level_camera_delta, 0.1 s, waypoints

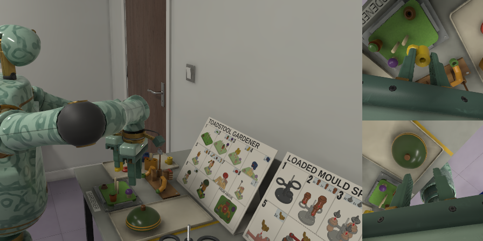R -131 458 925, 0 100 1, -23 1 -97, 37. L -232 539 1220, 0 100 -1, 38 1 92, 24. Base. Camera 654, 0 29 96, 100 -1 0

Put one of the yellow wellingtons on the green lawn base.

R499499500498500500500 L500493450500560499476 B500500500
